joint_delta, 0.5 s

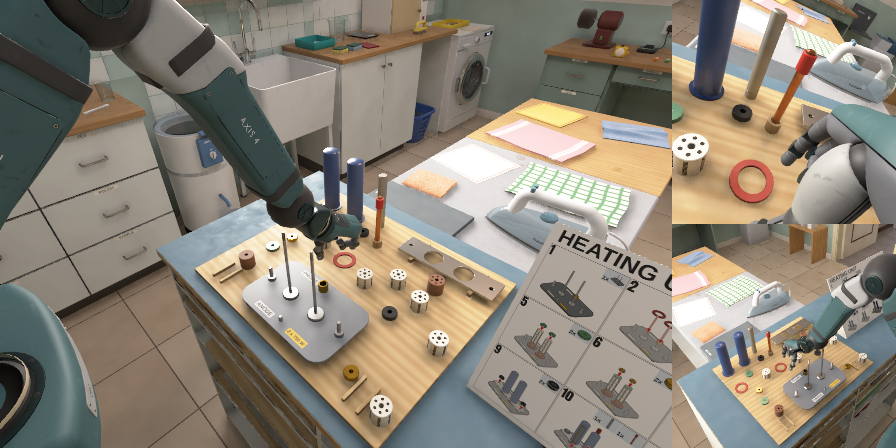R joints -2 39 116 -15 27, 619 48 71, 9 27 -96, 95 -33 -1, 40, tips 15 9 124, 15 85 125, 6 44 74. Torso joints 709. Base. Camera 204 -392 592, 55 58 -60, 72 -69 -2

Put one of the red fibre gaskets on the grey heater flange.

R497527485481517501t500500500i500501500m500500500
